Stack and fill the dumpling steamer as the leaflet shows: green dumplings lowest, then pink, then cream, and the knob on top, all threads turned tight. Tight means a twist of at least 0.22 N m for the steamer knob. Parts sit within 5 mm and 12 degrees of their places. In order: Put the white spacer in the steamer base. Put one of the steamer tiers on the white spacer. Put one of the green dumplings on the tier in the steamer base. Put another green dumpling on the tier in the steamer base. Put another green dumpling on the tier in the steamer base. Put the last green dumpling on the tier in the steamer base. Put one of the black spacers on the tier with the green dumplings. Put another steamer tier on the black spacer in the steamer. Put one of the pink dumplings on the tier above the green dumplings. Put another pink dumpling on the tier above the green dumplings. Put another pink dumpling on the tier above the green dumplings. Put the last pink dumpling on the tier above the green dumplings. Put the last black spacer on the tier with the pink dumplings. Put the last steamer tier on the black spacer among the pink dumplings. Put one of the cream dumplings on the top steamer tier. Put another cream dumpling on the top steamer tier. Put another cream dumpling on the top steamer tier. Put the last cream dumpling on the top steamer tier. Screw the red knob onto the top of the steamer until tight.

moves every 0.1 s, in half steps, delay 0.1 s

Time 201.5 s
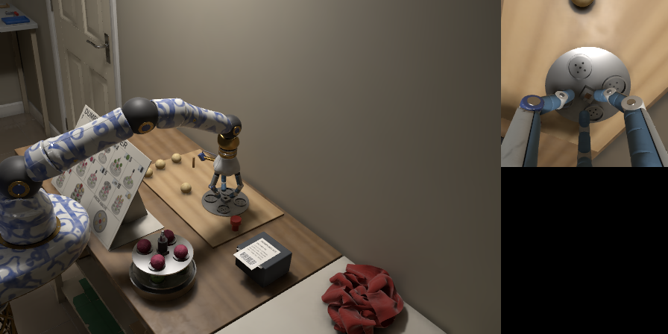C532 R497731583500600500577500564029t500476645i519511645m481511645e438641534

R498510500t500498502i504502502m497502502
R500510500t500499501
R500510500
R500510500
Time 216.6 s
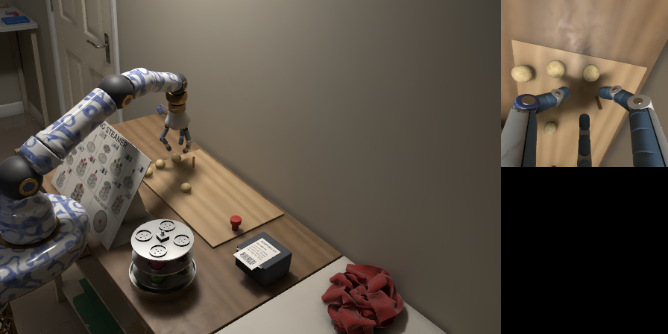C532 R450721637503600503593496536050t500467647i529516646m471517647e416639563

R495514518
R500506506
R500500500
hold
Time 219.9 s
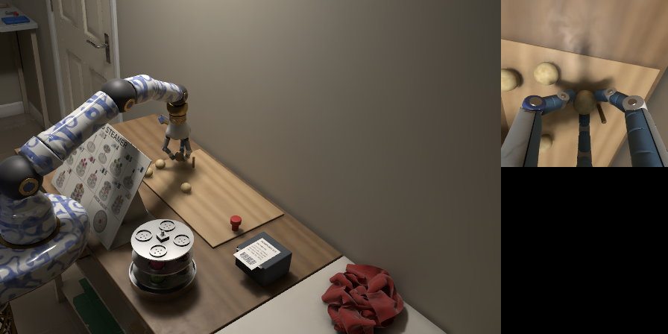C532 R453729632504600504593495535033t500476646i522513646m479512646e418640562

R541460407t500505499i494497498e522442429
R544460405t500505498m507496498
R546462405i494497498
R544462405
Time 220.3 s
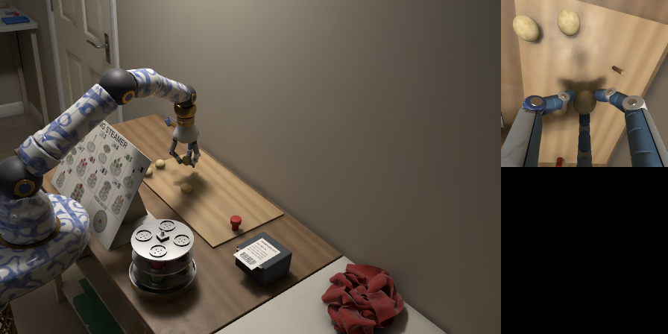C532 R464719610504600505593495536032t500477646i522513646m480512647e422624543

R542462405i494496498
R540462405
R536462405
R528462402
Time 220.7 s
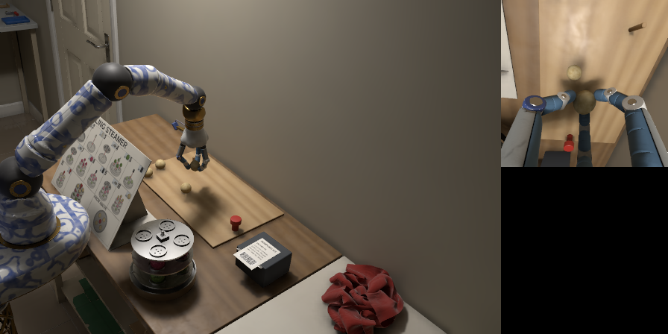C532 R472711590504600505593495535031t500477646i522512646m480512647e422616530

R520460399
R512460401
R502460400
R492462399e463464441
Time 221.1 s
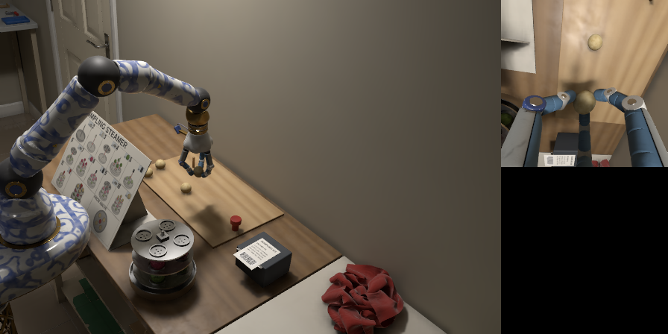C532 R475704571504600505593495535031t500477646i522512646m480511647e418609520

R484462398
R478462400
R474462402
R472462401
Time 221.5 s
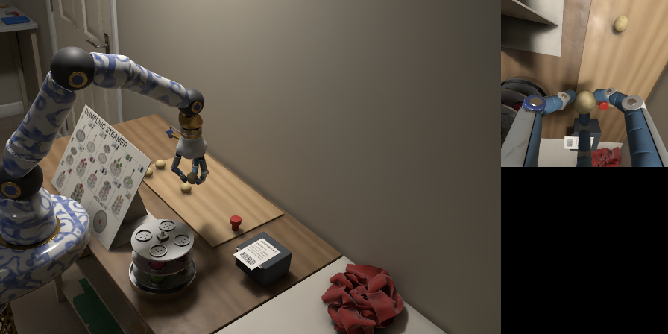C532 R470695547504600505593494535031t500477646i522512646m480511647e404599507

R472462401
R472462401
R472466399
R472474397i493498498m506497497
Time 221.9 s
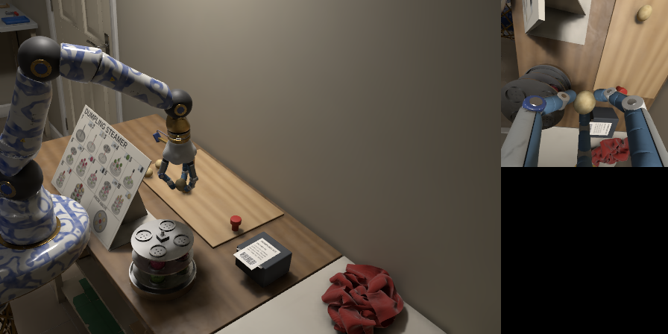C532 R465688528504600505593494535031t500477646i522512646m480511647e393594503

R473494406
R476520420
R484540443
R492544471
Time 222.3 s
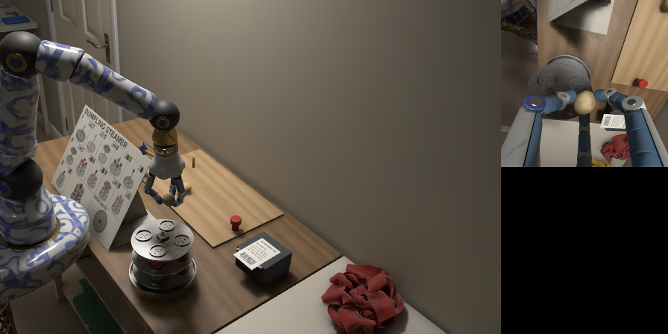C532 R460690509504600505593495535031t500477646i521513646m480511646e384592501

R499534492
R500518500
hold
hold
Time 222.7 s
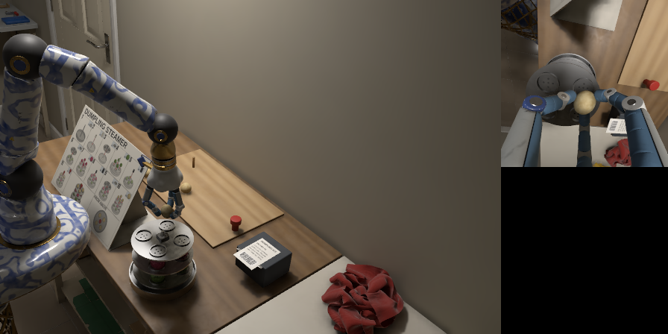C532 R459695507503600504593495535031t500477646i521513646m480511646e386593500

hold
hold
R500520500
R500540498
R500542498
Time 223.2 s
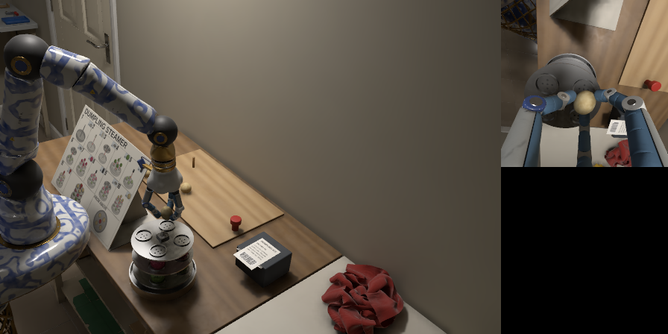C532 R459699507503600504593495535031t500477646i521513646m480511646e389593500

R500534500
R498520500
hold
hold
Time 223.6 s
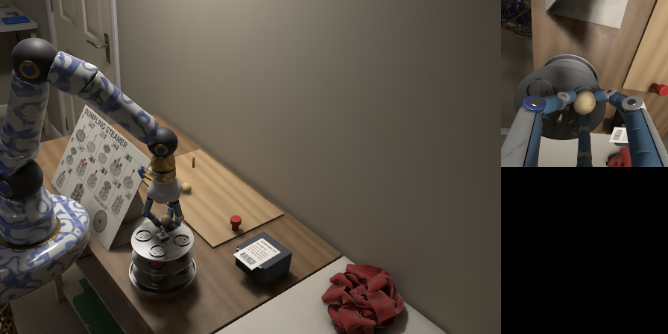C532 R459704507503600504593495535031t500477646i521513646m480511646e391594499

R500498500t500503499i494496497
Rt500502499i495497498m505498498
Rt500501500i498499500m502499500
Rt500499500i500501500m499500500
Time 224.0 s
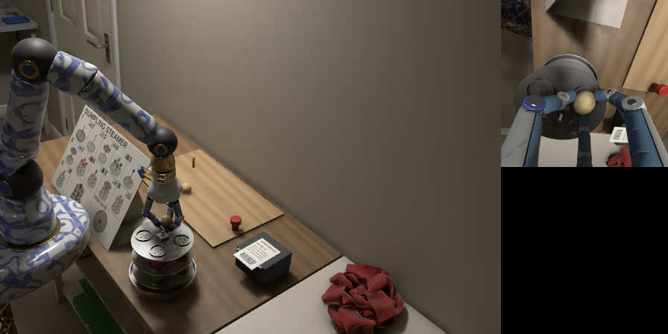C532 R459704507503600504593495535031t500477646i521512646m480511646e391594499

Rt500499500i501501500m499501500
Rt500498500i502501500m498501500
Rt500498500i502502500m498501500
Rt500494500i505503500m494503500
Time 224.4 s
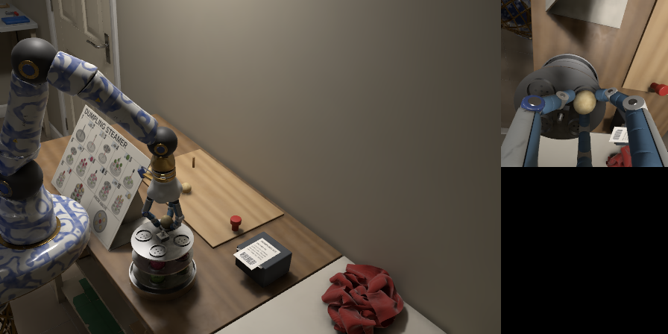C532 R459704507504600504593495535035t500475646i523513646m478513647e391594499

Rt500494500i505503500m494504500
Rt500494500
hold
R500496500
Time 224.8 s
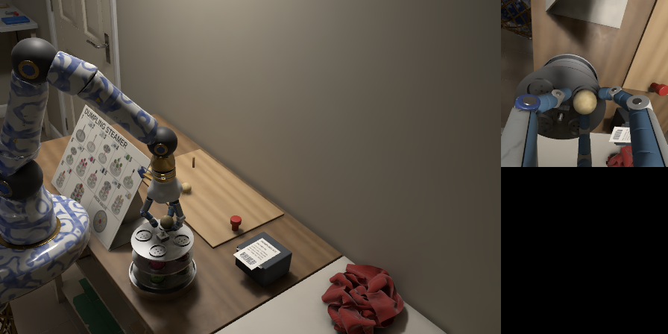C532 R459704507504600504593495535049t500468646i528517647m472516647e391594499

R500478500
R500458500
R500432500
R500412502
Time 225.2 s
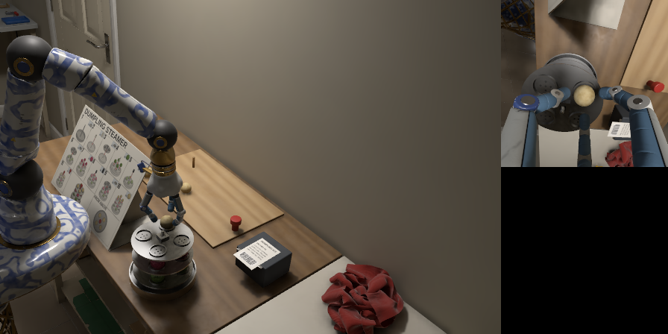C532 R459695507504600504593495535049t500467646i528517647m472517647e386593500

R501402508
R503402518500502502500
R509416541
R513436565500502502500
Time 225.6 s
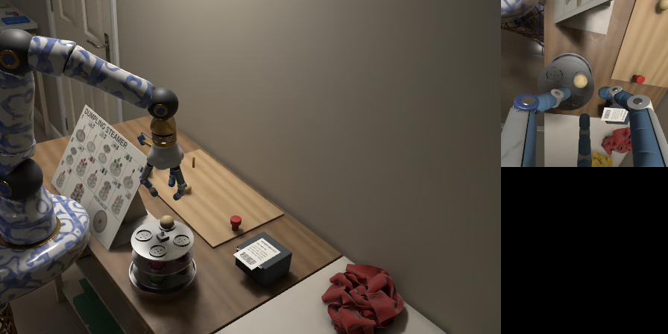C532 R460675512504600504594495535049t500467646i528517647m472517647e380591503

R517470586500504502500
R518500596500504502500
R520522598
R520534598500502500500e558514503
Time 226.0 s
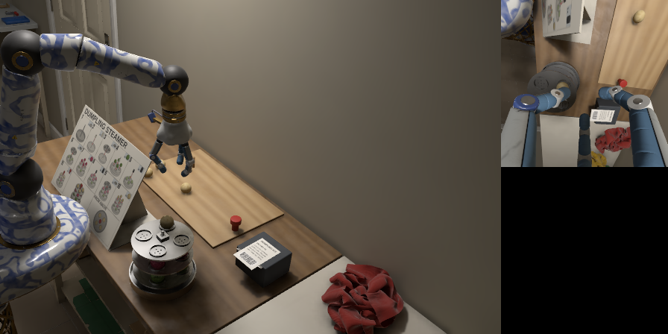C532 R463672528503600503595497532050t500467646i528517647m472517647e384592504

R518538596500504500500
R518538596500504500500
R517538596502504500500
R514538597502504500500
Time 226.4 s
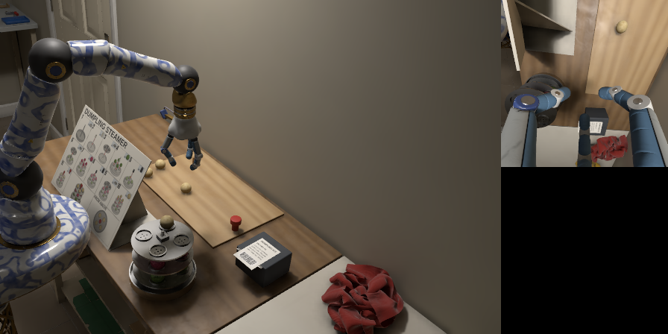C532 R467680548502600502595498530050t500467646i528517647m472517647e397596506

R506540597
R498540598500504498500
R490540596500504498500
R483542593500504500500
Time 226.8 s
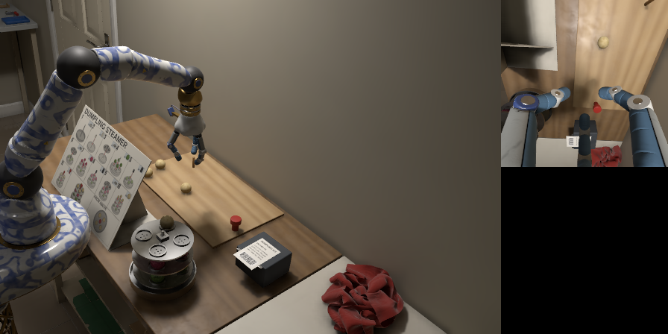C532 R468689569502600501596498527050t500467646i528517647m472517647e409602514

R473542592
R463540591502504500500
R455538587
R451538582500504500500
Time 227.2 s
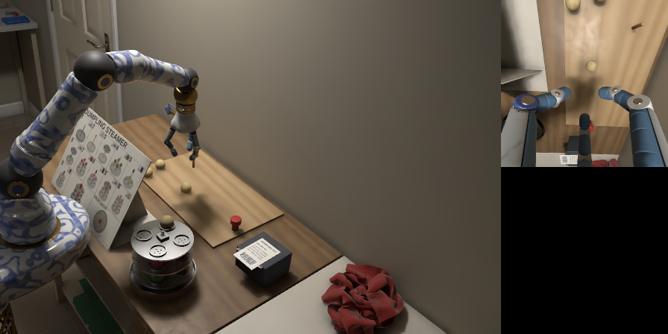C532 R460698591501600501597499524050t500467646i528517647m472517647e414609528

R449538580500504500500e506526549
R449536580e506528549
R448536580500502500500
R447538582500504500500
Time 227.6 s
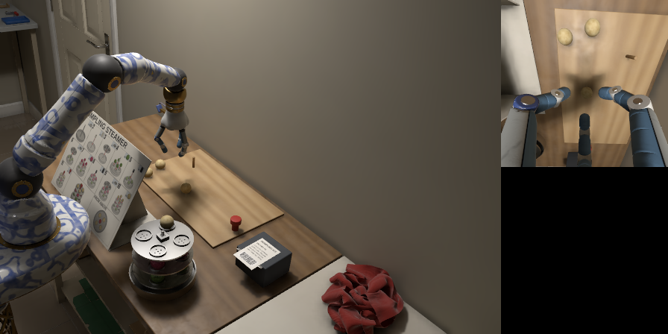C532 R451705606501600500598499522050t500467646i528517647m472517647e415614536

R448542580
R450546576502504500500
R457552567
R464556555500502500500
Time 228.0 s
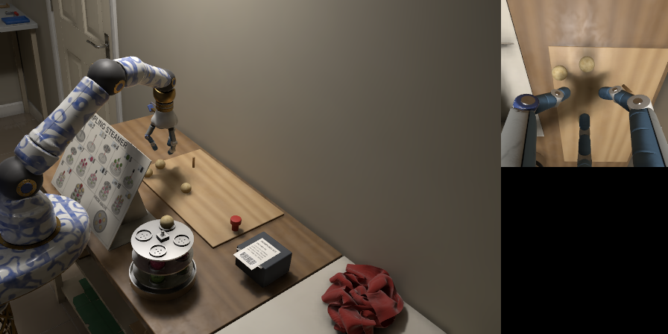C532 R439716624500600500598500519050t500467646i528517647m472517647e414624552

R477550534
R491538515
R498520504
R500508500502500500500
